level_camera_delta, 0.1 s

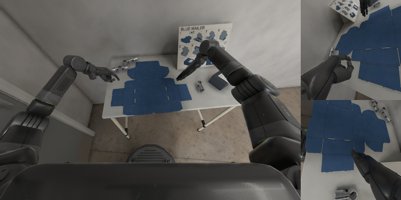R 287 513 483, 36 88 -31, -79 47 39, 29, tips 55 104 74, 26 141 100, 5 154 102, -17 145 98, -40 123 85. L -272 500 452, -3 100 -3, -69 -5 -72, 0, tips 33 -78 95, 29 -110 121, 5 -40 64, -10 -38 58, -22 -38 54. Base. Head 0 55. Camera 588, 0 84 54, 100 0 0

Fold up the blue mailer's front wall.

R501500500500500500499i501502497m500500500r500500499l500499501 L498541515499511500500t500500500m500500500r500500500l500500500 B500500500
